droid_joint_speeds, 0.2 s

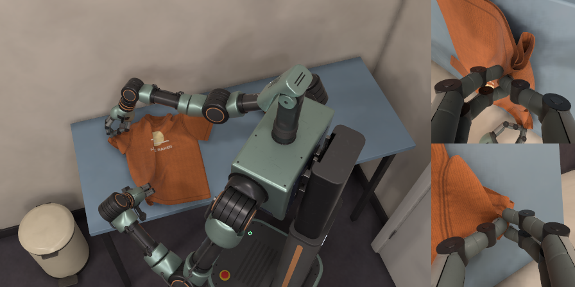R joints 57 -18 34 8 -71 -25, 713 33 51, 27 37 -89, 74 51 44, 0, tips 0 -4 143, 12 7 146, -12 7 146. L joints 7 29 112 74 -98 -99, 441 190 87, 6 -68 -73, 56 62 -54, 0, tips 0 4 143, 12 -8 145, -12 1 143. Torso joints 671. Base. Camera -171 758 1616, 28 -47 -84, -86 -52 1

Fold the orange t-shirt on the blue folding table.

[0.02, 0.00, -0.03, 0.00, 0.02, 0.00, 1.00, 0.000, 0.000, 0.000, 0.000, 0.000, 0.000, 0.000, 0.000, 0.000, -0.02, -0.02, 0.03, -0.02, 0.00, 0.01, 1.00, 0.000, 0.000, 0.000, 0.000, 0.000, 0.000, 0.000, 0.000, 0.000, 0.000, 0.005, 0.005, 0.00]
